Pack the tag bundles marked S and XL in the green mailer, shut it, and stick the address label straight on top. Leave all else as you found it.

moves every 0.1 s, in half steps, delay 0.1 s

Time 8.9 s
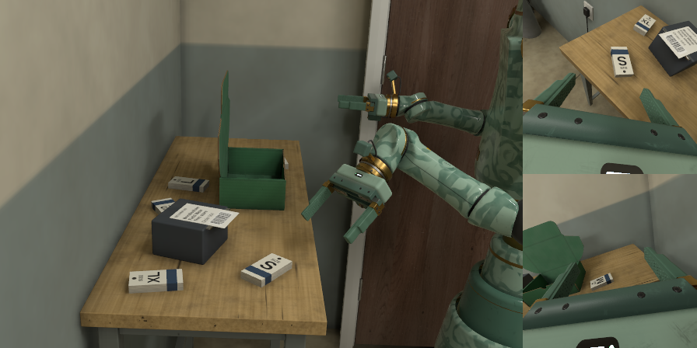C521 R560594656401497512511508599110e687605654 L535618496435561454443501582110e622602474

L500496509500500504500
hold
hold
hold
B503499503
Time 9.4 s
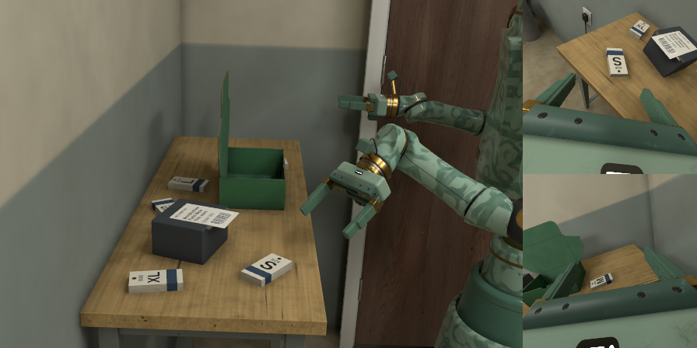C521 R560594656401497512511508599110e687605654 L535617499433557453442500581110e622603476

B508498506
B513497510
B518497514
B522496517
B525495519
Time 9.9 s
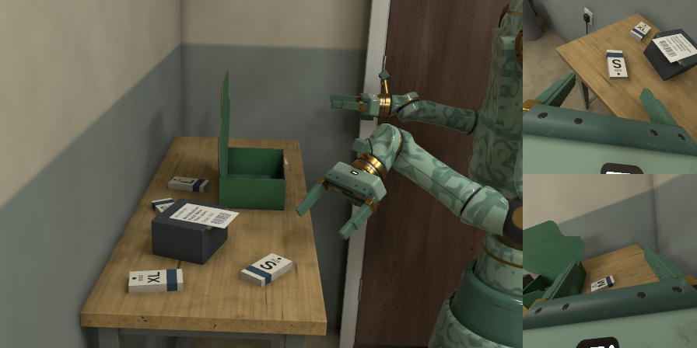C521 R553594655400497509509508599110e680605657 L533617498435558451440500580110e620603477

B528494522
B530493524
B532493525
B534493526
B534494527
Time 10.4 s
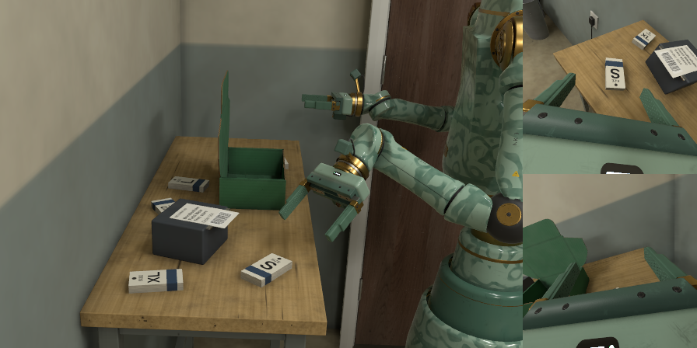C521 R532594653400497501500508600110e658605665 L525617494439558446433500575110e613603481

B534493527
B532493525
B531494524
B529495523
B526495520
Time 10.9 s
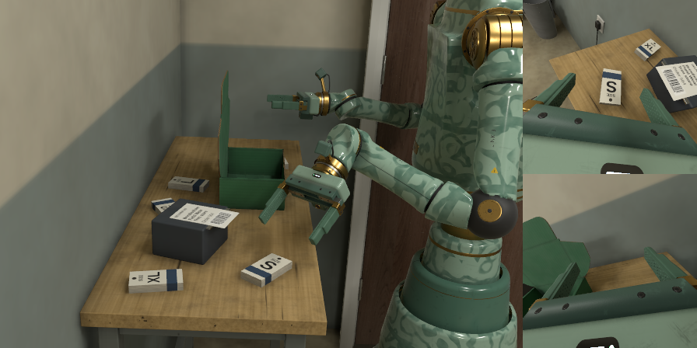C521 R508594648400497491491508599110e633605672 L516617489444558440426500568110e606603484

B522495517
B518496514
B514497511
B509498507
hold
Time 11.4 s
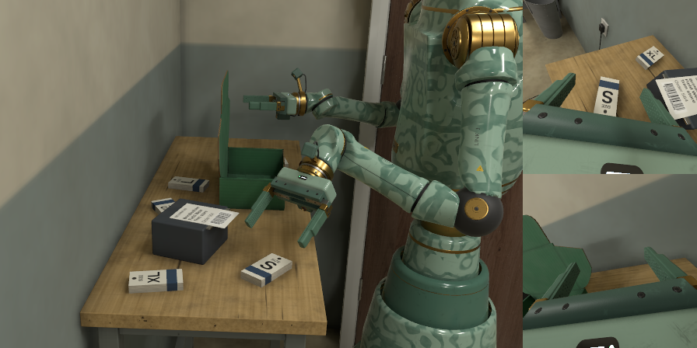C521 R493594644401497485485508598110e616605675 L511617486448558437423500563110e600603486

hold
hold
hold
hold
L490518493500500500482
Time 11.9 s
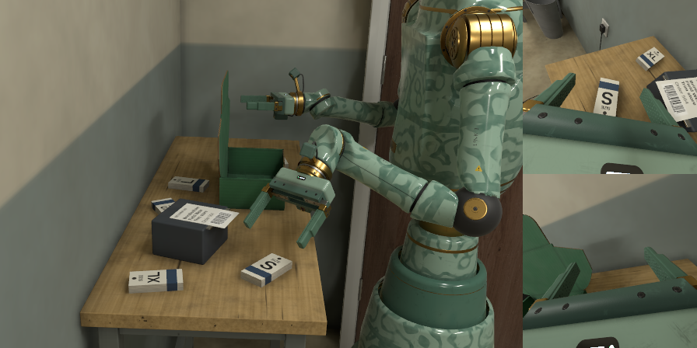C521 R492594643401497485484508598110e615605675 L510617485448558437422500563110e600603486

L479538485500500500470
L476546481
L480544483
L485540485500502500500
L487538486
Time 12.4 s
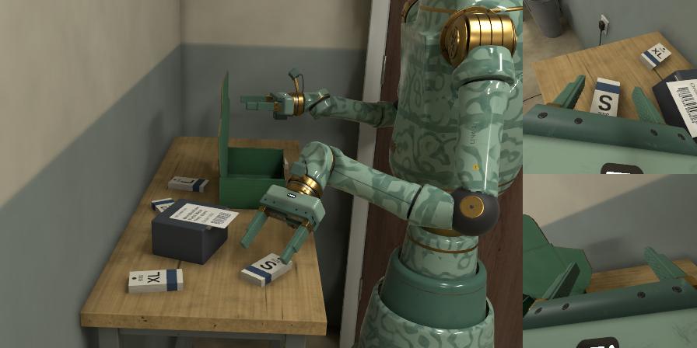C521 R492594643401497485484508598110e615605675 L505627482449558436422500563080e597601483

L490534488
L494528490
L497514494
L499504497
hold
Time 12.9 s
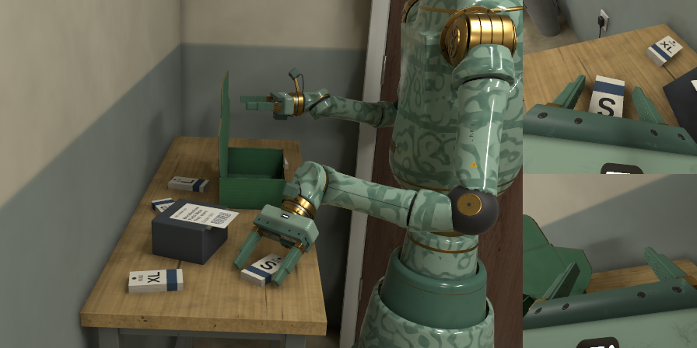C521 R492594643401497485484508598110e615605675 L503634479448558437423500563080e596600482

hold
L502500501500500500495
hold
L500500500500500500495
L500498500
L500498500500500500495
